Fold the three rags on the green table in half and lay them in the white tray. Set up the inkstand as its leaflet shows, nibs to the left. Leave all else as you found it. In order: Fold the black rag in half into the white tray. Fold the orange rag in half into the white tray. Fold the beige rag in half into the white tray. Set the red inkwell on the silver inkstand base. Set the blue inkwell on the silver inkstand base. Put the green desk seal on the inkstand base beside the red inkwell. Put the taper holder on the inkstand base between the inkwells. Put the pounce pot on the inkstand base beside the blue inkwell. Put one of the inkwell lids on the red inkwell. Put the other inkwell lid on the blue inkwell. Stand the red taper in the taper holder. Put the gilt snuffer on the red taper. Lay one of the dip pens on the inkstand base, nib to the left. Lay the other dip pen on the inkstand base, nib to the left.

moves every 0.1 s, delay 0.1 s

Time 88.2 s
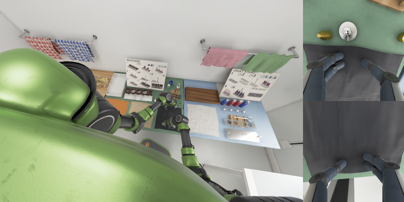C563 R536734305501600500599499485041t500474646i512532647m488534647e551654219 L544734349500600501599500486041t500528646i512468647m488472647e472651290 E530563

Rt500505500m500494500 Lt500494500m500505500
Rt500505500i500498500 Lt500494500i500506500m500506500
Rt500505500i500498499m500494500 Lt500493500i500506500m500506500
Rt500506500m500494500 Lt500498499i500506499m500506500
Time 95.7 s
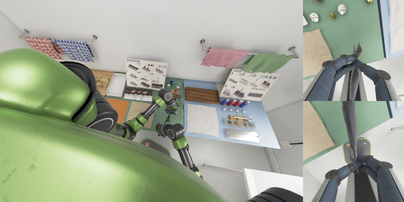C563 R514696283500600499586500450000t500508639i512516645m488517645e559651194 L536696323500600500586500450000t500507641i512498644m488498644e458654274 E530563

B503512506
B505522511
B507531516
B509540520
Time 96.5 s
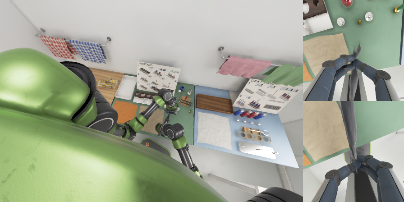C563 R514696283500600500586500450000t500508639i512516645m488517645e558651195 L535696324500600500586500450000t500507641i512498644m488498644e458654274 E530563

B515567534
B515569535
B515571536
B515571536
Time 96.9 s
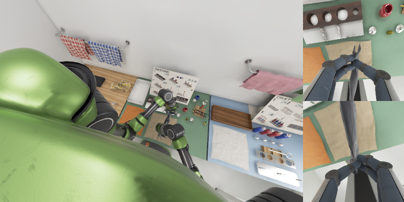C563 R514696283500600500586500450000t500508639i512516645m488517645e558651194 L535696323500600500586500450000t500507641i512497644m488498644e458654274 E530563

L499499499500500500500 B514569535
B514566533
B513562531
B513557529
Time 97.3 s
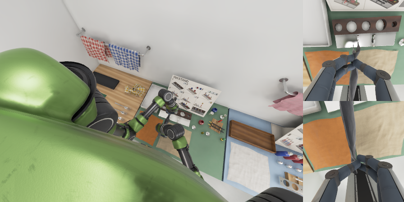C563 R515696283500600499586500450000t500508639i512516645m488517645e559651193 L536696323500600500586500450000t500507641i512497644m488499643e459654273 E530563

B511550526
B510543522
B508536518
B507527514
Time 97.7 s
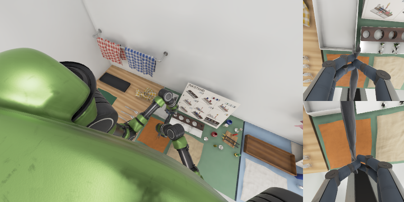C563 R515696283500600499586500450000t500508639i512516645m488517645e559651193 L536696323501600500586499450000t500507641i512497644m488499643e459654272 E530563

B505518510
B502509505
hold
hold
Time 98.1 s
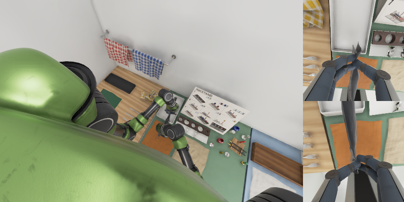C563 R515696283500600499586500450000t500508639i512516645m488517645e560651193 L536696323501600500586499450000t500507641i512497644m488499643e459654272 E530563

hold
L499500500
hold
hold
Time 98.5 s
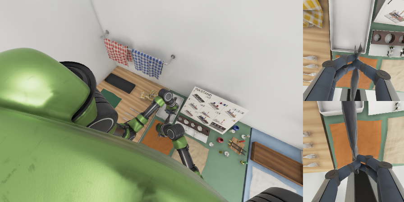C563 R514696284500600500586500450000t500508639i512516645m488517645e558651195 L535696324500600500586500450000t500507641i512497644m488499643e458654274 E530563

hold
hold
hold
hold
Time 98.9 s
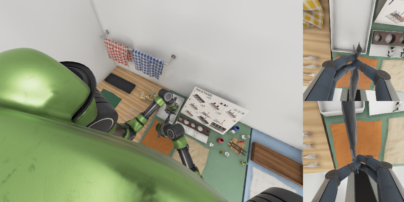C563 R515696283500600499586500450000t500508639i512516645m488517645e559651194 L536696323500600500586500450000t500507641i512497644m488499643e459654273 E530563

hold
hold
E488500
E461500
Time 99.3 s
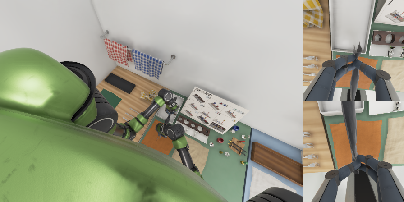C563 R514696283500600500586500450000t500508639i512516645m488517645e558651194 L536696323500600500586500450000t500507641i512497644m488499643e458654274 E530563

E429500
E404500
E399500
E415500
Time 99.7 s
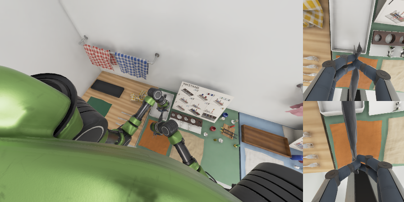C563 R503696286500600499595500470000t500508639i512516645m488517645e566651209 L514696330500600500595500470000t500507641i512497644m488499643e450654264 E517563

hold
hold
hold
hold
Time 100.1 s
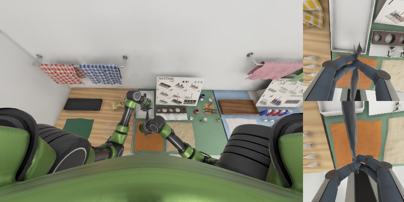C563 R487696285500600499600500498000t500508639i512516645m488517645e570651229 L486696331500600500600500498000t500507641i512497644m488499643e443654249 E501563

hold
hold
hold
hold
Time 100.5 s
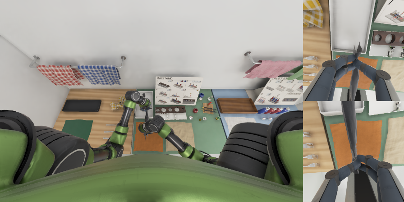C563 R487696285500600499600500499000t500508639i512516645m488517645e570651230 L485696330500600500600500499000t500507641i512497644m488499643e443654249 E500563

R500500506501500500500 L500500506501500500500
R500500514502500499500 L501500514502500499500
R500500525504500498500 L502500525504500498500
R500500533505500498500 L503500533505500498500
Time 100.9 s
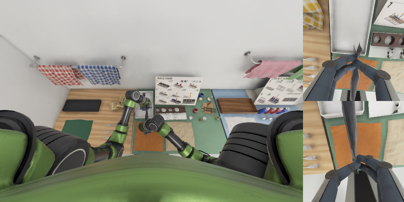C563 R487696288501600501600499499000t500508639i512516645m488517645e569652230 L486696333501600501600499499000t500507641i512497644m488499643e443654250 E500563

R500501538506500497500 L504500538506500498500
R500501540507500497500 L504500540507499497500
R501501539507499497500 L504500540507499497500
R501501539507499497500 L503500540507499497500
